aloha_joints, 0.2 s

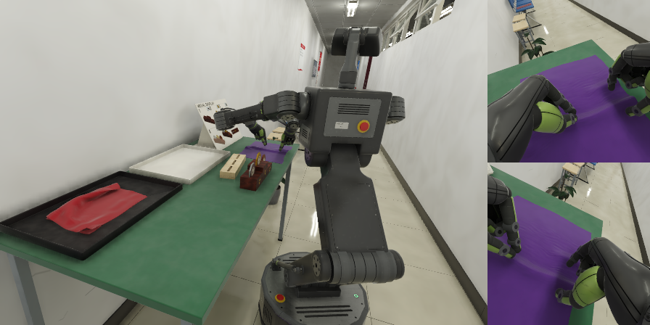R joints 65 0 -84 88 24 -94 113, 495 109 815, 12 25 -96, 90 -43 0, 27, tips 15 18 125, 15 76 126, 6 44 74, -10 40 66, -21 39 60. L joints 59 53 -66 86 95 -49 3, 538 204 826, -18 -39 -90, -90 43 0, 0, tips 14 -41 125, 18 -51 126, 6 -44 69, -10 -41 61, -21 -40 55. Torso joints 360. Base. Camera -980 490 1235, 94 -10 -33, -9 -99 6
[1.023, 0.927, -1.146, 1.504, 1.663, -0.847, 0.061, 0.00, 0.014, -0.041, 0.125, 0.018, -0.051, 0.126, 0.006, -0.044, 0.069, -0.010, -0.041, 0.061, -0.021, -0.040, 0.055, 1.129, 0.001, -1.464, 1.536, 0.423, -1.640, 1.971, 0.28, 0.015, 0.018, 0.125, 0.015, 0.076, 0.126, 0.006, 0.044, 0.074, -0.010, 0.040, 0.066, -0.021, 0.039, 0.060, 0.360, 0.000, 0.000, 0.000]

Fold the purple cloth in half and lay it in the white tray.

[1.030, 0.932, -1.154, 1.511, 1.634, -0.847, 0.070, 0.00, 0.014, -0.030, 0.125, 0.016, -0.065, 0.128, 0.006, -0.044, 0.071, -0.010, -0.040, 0.063, -0.021, -0.040, 0.056, 1.130, 0.001, -1.464, 1.536, 0.423, -1.640, 1.971, 0.28, 0.015, 0.017, 0.124, 0.015, 0.076, 0.126, 0.007, 0.044, 0.074, -0.010, 0.040, 0.065, -0.021, 0.039, 0.060, 0.360, 0.000, 0.000, 0.000]
